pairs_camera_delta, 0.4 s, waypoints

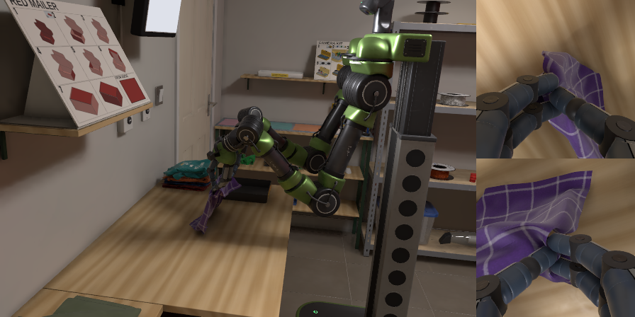R -37 59 1675, -24 93 29, 40 -17 90, 0, tips 0 -8 144, 12 2 146, -12 1 146. L -75 89 1455, -27 92 29, -72 -39 57, 0, tips 0 3 144, 12 -6 148, -12 0 144. Base. Camera 678, 4 -96 -27

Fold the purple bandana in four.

R: position x=-22 y=-14 z=-1 rotation rx=+0.4 ry=-1.0 rz=+0.3 grip=+1 thumb thumb_x=+0 thumb_y=+21 thumb_z=-12 index index_x=+0 index_y=-15 index_z=-8 middle middle_x=+0 middle_y=-16 middle_z=-8 | L: position x=-25 y=-25 z=-2 rotation rx=+0.1 ry=-0.2 rz=+0.9 thumb thumb_x=+0 thumb_y=-21 thumb_z=-12 index index_x=+0 index_y=+21 index_z=-11 middle middle_x=+0 middle_y=+12 middle_z=-7 | base forward=+0 left=+0 turn_left=+0.0
